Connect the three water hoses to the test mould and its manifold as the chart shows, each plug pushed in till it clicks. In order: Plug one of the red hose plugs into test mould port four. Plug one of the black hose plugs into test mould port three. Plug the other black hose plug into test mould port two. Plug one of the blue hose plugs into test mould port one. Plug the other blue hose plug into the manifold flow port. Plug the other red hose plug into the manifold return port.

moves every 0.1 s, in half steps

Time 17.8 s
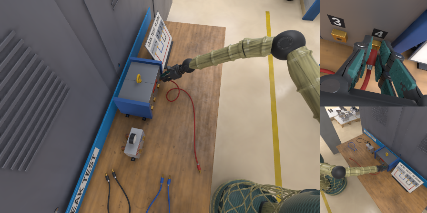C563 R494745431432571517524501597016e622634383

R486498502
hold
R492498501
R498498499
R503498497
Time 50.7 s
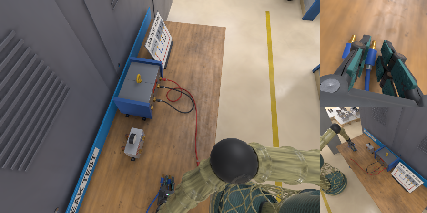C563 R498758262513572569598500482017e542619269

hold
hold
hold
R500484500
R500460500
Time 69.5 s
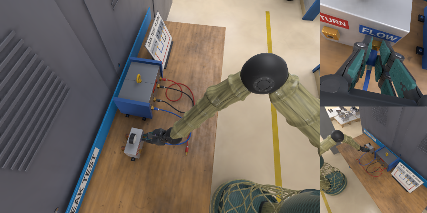C563 R467745321433573516524500597016e568602325

hold
R496502502
R503502500
R506502499
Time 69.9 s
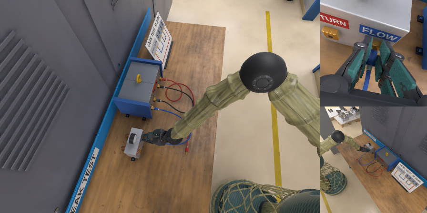C563 R468746321432571517524500597016e568602326

R504500498500500503510
R501500498500500500509
R498500499
hold
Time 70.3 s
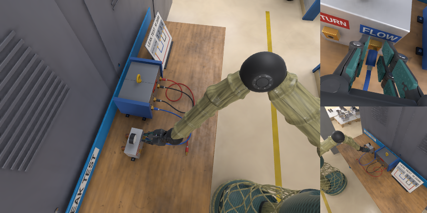C563 R467746321432571517524500597026e568603327

hold
R502500501
hold
hold
hold
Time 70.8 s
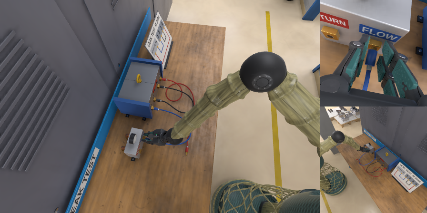C563 R468746321432571517524500597026e569603327

hold
R512486497500498500500
R528470491500492500500
R546458488500476500500
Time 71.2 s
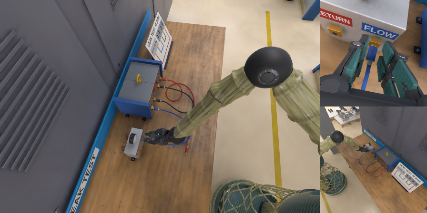C563 R470743321431571515521500598026e572600329

R558456485500458500508e584478583
R566462489498448499500e601492601
R568472488498442499511e609514613
R567480487498440499500e611534617
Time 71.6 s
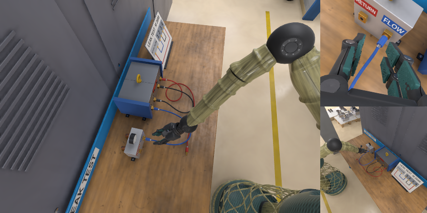C563 R486734317431571487480499598040e591598348

R567486487498440499500e614554617
R567492490498438499507
R570496490498436499500
R573498489498434499507
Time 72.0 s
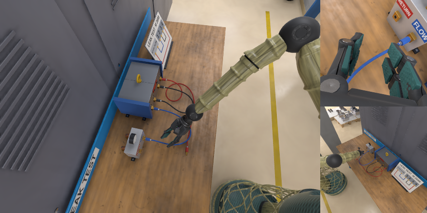C563 R501732315445572458439499579050e614610371

R577502490498432499500
R579506491498430499500
R584514491498430499500
R582528491498434499500
